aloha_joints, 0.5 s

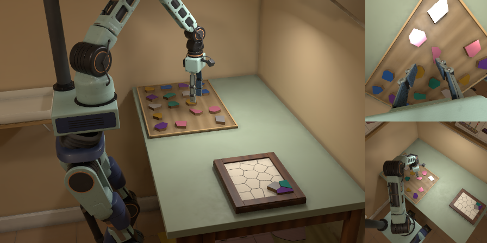R joints -43 45 -12 99 15 37 57, 457 289 80, 1 1 -100, -56 -83 -1, 60. Torso joints 415. Base. Camera 61 -1492 907, 16 87 -47, 98 -20 -3
[-0.752, 0.793, -0.211, 1.723, 0.254, 0.645, 0.995, 0.43, 0.415, 0.000, 0.000, 0.000]

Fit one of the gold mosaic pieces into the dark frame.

[-0.836, 0.877, -0.205, 1.611, 0.256, 0.672, 1.078, 0.43, 0.415, 0.000, 0.000, 0.000]
